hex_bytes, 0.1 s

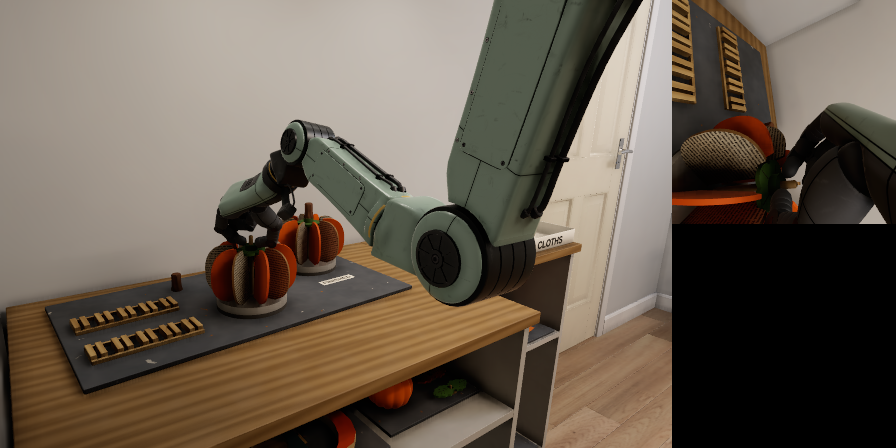R -158 255 858, 4 87 50, -98 -7 20, 7, tips 22 37 129, 24 73 131, 8 52 82, -14 49 73. Base. Camera 386, 1 24 97, 100 -2 0

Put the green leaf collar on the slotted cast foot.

800800800800800800F837FE7E48087FE80D808800800800800800800800800800
